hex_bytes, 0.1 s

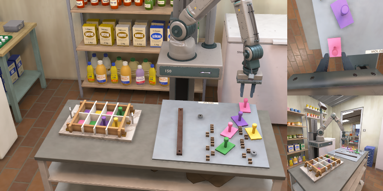R 472 918 1430, 0 100 0, -99 0 14, 35. Base. Camera 1009, -2 54 84, 100 3 0

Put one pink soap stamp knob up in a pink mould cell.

8017FC85E800800800AE3800800800
